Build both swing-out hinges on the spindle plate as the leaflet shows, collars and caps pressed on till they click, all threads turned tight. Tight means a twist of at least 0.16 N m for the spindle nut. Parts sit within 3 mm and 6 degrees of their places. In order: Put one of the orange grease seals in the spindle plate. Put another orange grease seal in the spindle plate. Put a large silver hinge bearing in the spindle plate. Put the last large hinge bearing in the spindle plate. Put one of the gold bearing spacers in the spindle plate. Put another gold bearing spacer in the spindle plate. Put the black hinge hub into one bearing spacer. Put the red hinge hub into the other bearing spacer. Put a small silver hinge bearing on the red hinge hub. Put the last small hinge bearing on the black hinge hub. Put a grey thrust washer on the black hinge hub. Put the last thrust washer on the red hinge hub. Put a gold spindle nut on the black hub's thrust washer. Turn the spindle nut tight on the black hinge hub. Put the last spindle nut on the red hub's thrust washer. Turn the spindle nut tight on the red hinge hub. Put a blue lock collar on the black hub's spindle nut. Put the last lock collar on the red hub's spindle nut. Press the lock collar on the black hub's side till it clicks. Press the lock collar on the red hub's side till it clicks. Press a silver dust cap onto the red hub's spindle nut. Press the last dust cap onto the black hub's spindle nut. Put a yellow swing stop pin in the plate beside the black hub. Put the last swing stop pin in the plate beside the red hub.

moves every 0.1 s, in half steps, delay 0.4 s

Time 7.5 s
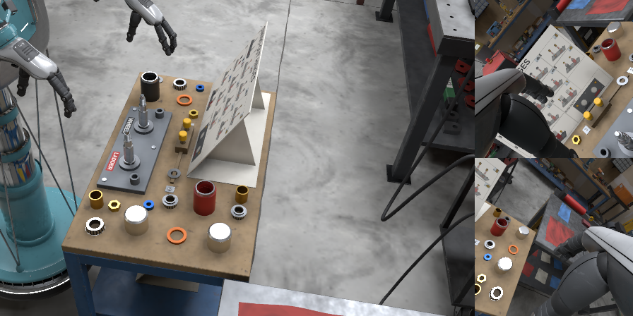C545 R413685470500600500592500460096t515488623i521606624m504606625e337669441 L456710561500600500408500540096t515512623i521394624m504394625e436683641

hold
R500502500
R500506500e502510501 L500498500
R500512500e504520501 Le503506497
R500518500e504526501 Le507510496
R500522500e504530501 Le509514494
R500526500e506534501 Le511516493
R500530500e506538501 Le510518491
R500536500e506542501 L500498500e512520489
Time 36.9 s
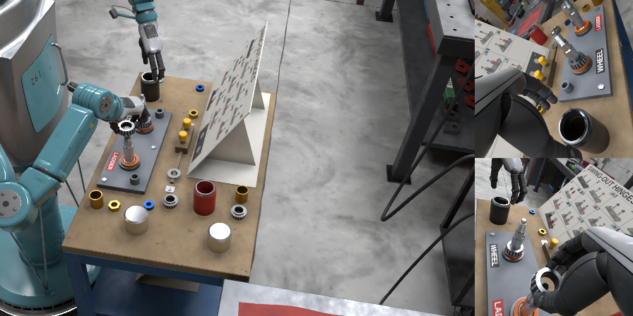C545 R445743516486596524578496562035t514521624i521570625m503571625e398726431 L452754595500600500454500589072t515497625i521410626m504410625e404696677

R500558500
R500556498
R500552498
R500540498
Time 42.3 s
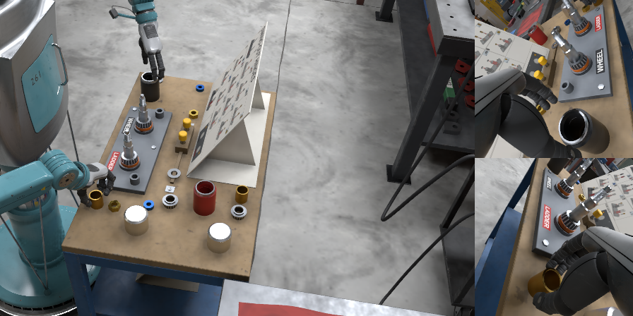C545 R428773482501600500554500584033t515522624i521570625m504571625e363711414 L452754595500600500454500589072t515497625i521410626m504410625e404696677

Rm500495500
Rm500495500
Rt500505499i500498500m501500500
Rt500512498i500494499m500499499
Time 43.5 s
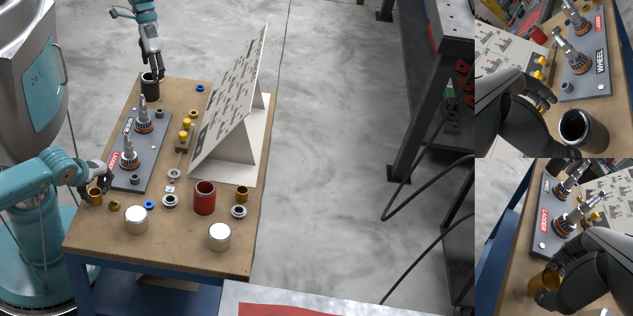C545 R428766482501600500554500584027t515524624i521566625m504565625e363708413 L452754595500600500454500589072t515497625i521410626m504410625e404696677

R541426561500508500500
R537438577500510500500
R531446588500514500500
R531454592500514500500
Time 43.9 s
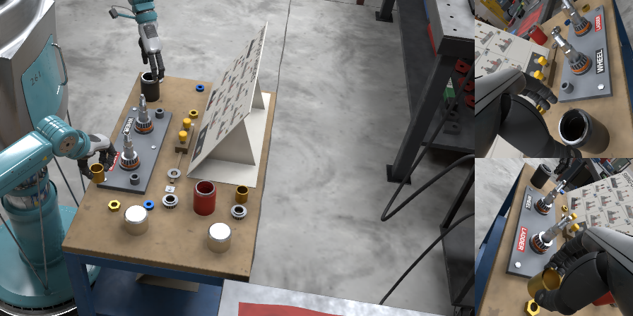C545 R432746488500600500558500581026t515525624i521566625m504565625e372709415 L452754595500600500454500589072t515497625i521410626m504410625e404696677

R535460591502514498500
R533480573502512498500
R521510546500508500500
R510524522500504500500
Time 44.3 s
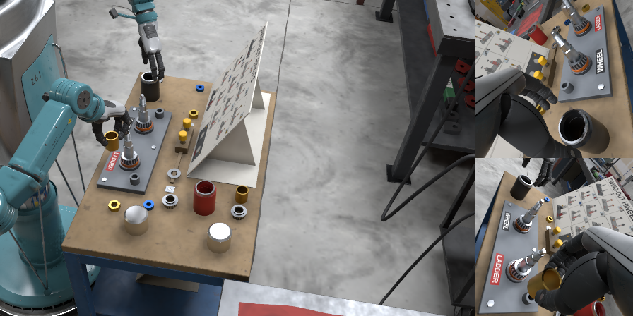C545 R439735505500600499565501576026t515525624i522566625m504565625e398717427 L452754595500600501454500589072t515497625i521410626m504410625e404696677

hold
R500504502
hold
hold
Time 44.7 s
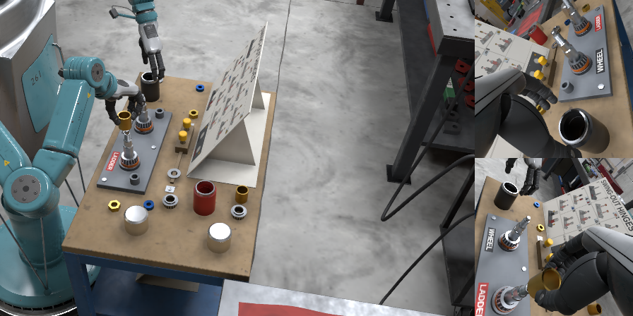C545 R444735516500600499570501571026t515525624i522566625m504565625e409719437 L452754595500600500454500589072t515497625i521410626m504410625e404696677

R502510500504500500500
R502520498506502500500t503518495
R502532498
R500538500502500500500
R500546500
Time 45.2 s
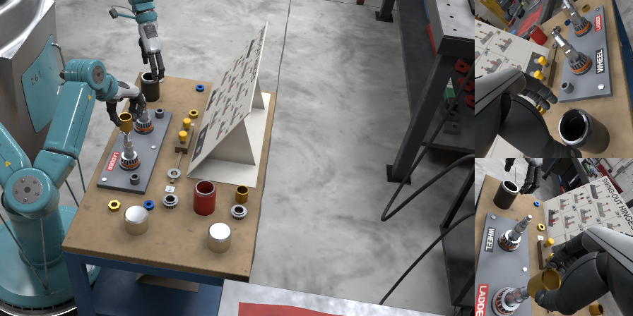C545 R445736516500600500570500571026t515525624i522566625m504565625e408720436 L452754595500600500454500589072t515497625i521410626m504410625e404696677

R500550500
R500552500
R500552500
R500550500
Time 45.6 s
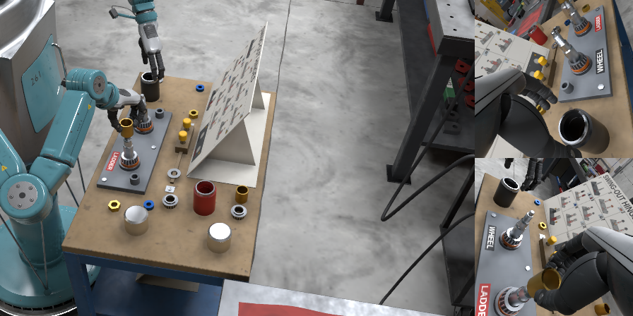C545 R445743516500600503571498571026t516525624i522566625m504565625e404724435 L452754595500600500454500589072t515497625i521410626m504410625e404696677

R500546500
R500534500
R500520500
R500510500
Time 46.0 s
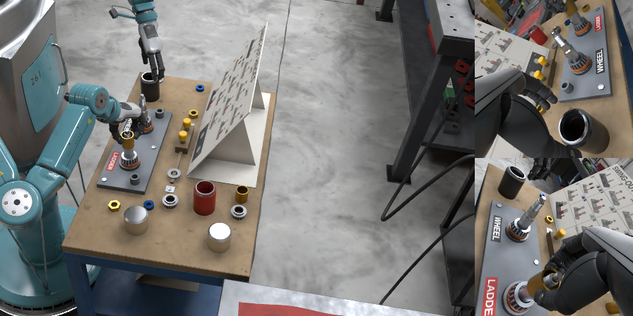C545 R445754516500600503571498571026t516525624i522566625m504565625e399729435 L452754595500600500454500589072t515497625i521410626m504410625e404696677

hold
hold
Rt501514497i499490498m500495499
Rt500505499i500497499m500498499
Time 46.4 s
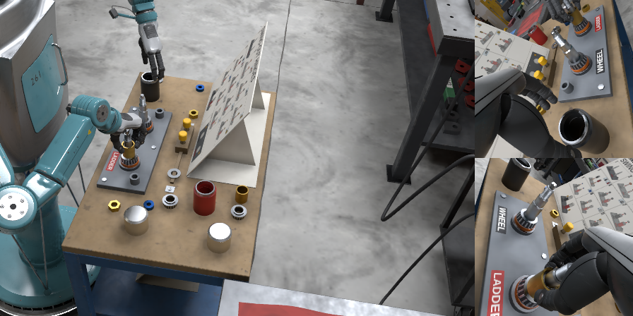C545 R445760516500600503571498571026t516525624i522566625m504565625e397731435 L452754595500600500454500589072t515497625i521410626m504410625e404696677

R500500500500502500500t500499500i500501500m500501500
Rt500499500i500501500
Rt500498500i500502500m500502500
R500496500t500498500i500502500m500503500
R500478500t500495500i500506500m500508500
R504456496t500493500i500509500m500510500
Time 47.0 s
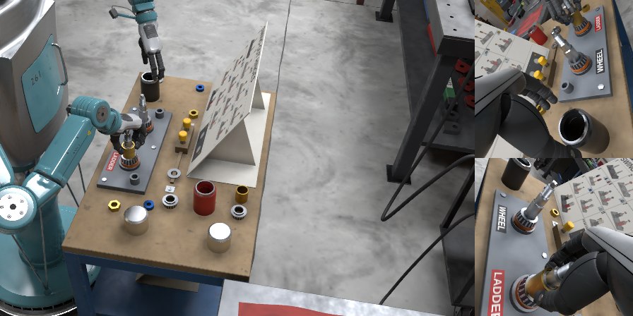C545 R445760516500600503571498570029t516523624i522568625m504566625e397731435 L452754595500600500454500589072t515497625i521410626m504410625e404696677

R524448478500506500500t500495500
R547452457498514500500i499504500
R565472441498522502500m500502500
R577492435500526502500
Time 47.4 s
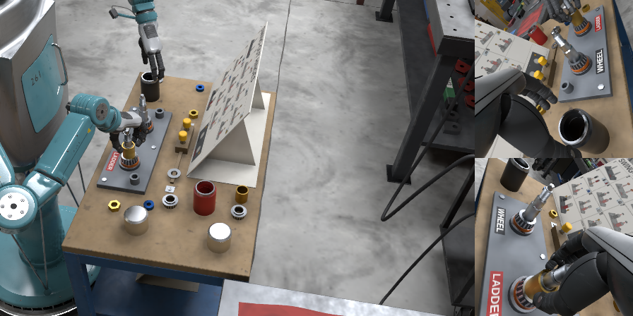C545 R445756516500600503571498570040t516518624i522573625m504573625e398730435 L452754595500600500454500589072t515497625i521410626m504410625e404696677

R587502437500526500500
R591502441498528498500
R595502451498528498500t499500500
R599504460498528500500
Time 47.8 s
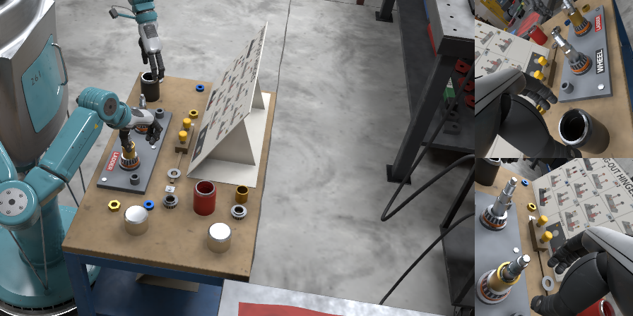C545 R458749505499600502580499560047t516516624i521577625m504578625e400724432 L452754595500600500454500589072t515497625i521410626m504410625e404696677

R603504468498528500500e545488533
R604502476498528498500
R606502486498528498500
R608504494498528498500
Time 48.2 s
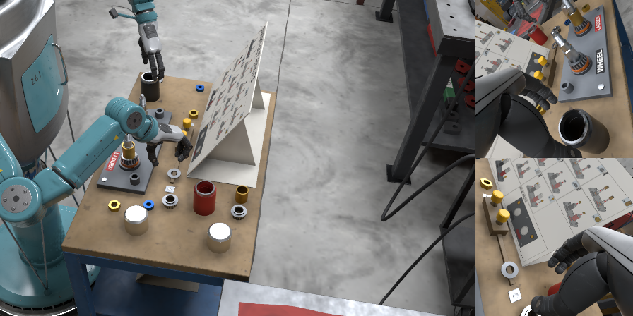C545 R477750494499600502591500543047t515515624i521578625m504578625e405723435 L452754595500600500454500589072t515497625i521410626m504410625e404696677

R608506500498526498500
R604510502498522498500
R590530501498518498500
R572552501498516498500
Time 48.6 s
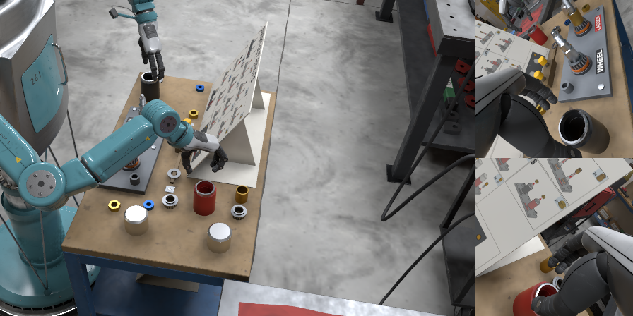C545 R500751490499600501597501523047t515515624i521578625m504578625e417720446 L452754595500600501454500589072t515497625i521410626m504410625e404696677

R542560501498512498500
R518552502498508496500
R504532502
R502512502500502498500
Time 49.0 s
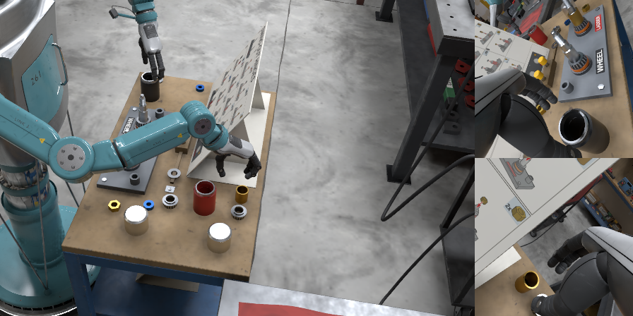C545 R518757490499600501600501509047t515516624i521578625m504578625e427716462 L452754595500600501454500589072t515497625i521410626m504410625e404696677

hold
hold
hold
R500514504
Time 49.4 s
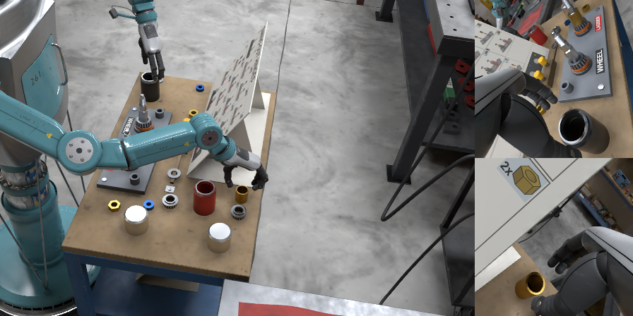C545 R521764490500600500600500506047t515515624i521578625m504578625e428718465 L452754595500600500454500589072t515497625i521410626m504410625e404696677

R502528510
R502536510498500500500
R500534504
R500528502
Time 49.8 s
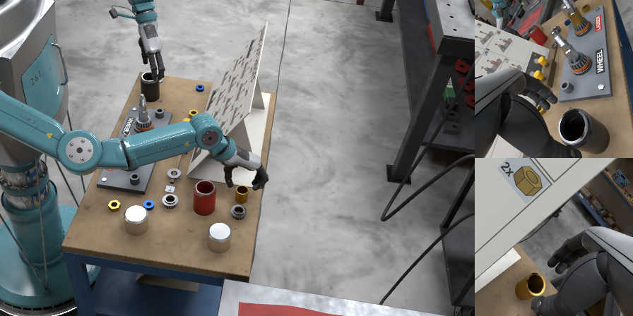C545 R521765491500600500600500505047t515516624i521578625m504578625e428718466 L452754595500600500454500589072t515497625i521410626m504410625e404696677

R500518500
R500510500
hold
R500500500
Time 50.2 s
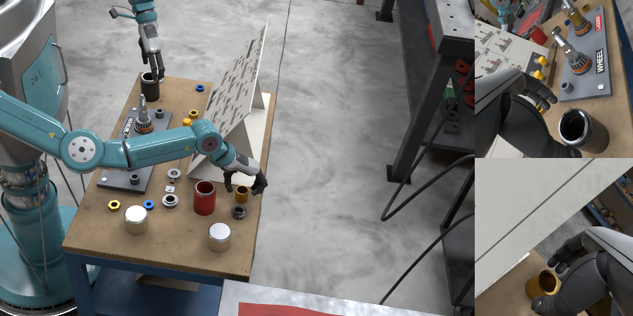C545 R521771492500600499600500505047t515516624i521578625m504578625e428720469 L452754595500600500454500589072t515497625i521410626m504410625e404696677

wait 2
Rt500505500i500495500m500495500
hold
Rt500505500i500495500m500495500
Rt500504500i500495500m500495500
Rt500504500i500495500m500495500
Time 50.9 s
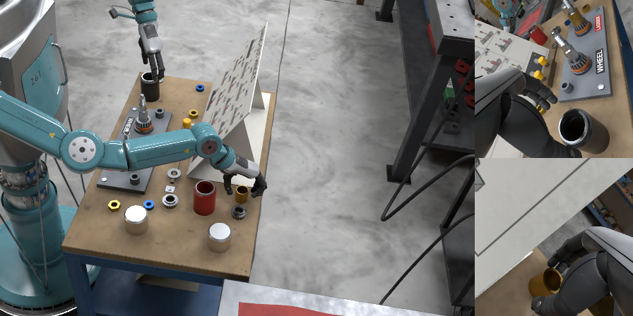C545 R521773492500600499600500505047t515516624i521577625m504578625e428720469 L452754595500600500454500589072t515497625i521410626m504410625e404696677

Ri500495500m500495500
Rt500504500i500495500m500495500
Rt500504500i501500500m500495500
Rt501500500i500499500m500499500
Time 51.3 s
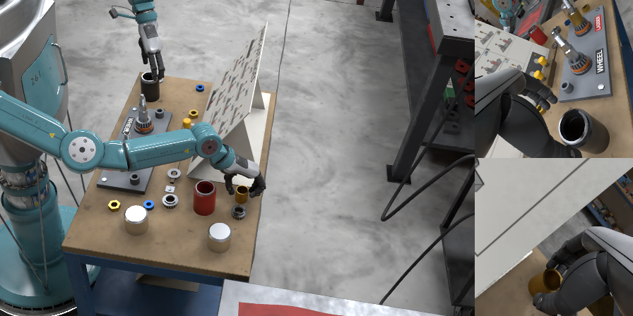C545 R521773492500600499600500505034t515521624i521570625m504571625e428720469 L452754595500600500454500589072t515497625i521410626m504410625e404696677

Rt501507499i500495499m500498499
Rt501515496i499490497m500496498
Rt501520494i499487496m500494497
R500488500
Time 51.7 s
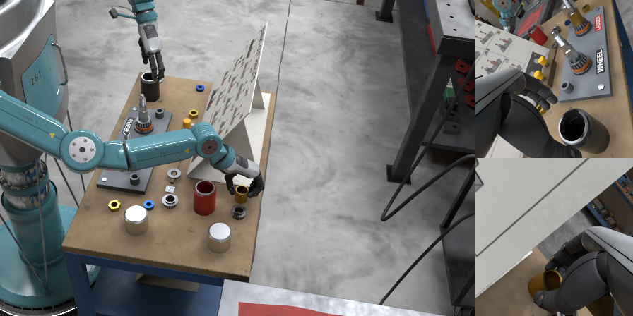C545 R521773492500600499600500505029t515523625i521568626m504567626e428720469 L452754595500600500454500589072t515497625i521410626m504410625e404696677

R500466500t501519495i500487497m500493498
R500438500
R500416500e508464478
R496402502
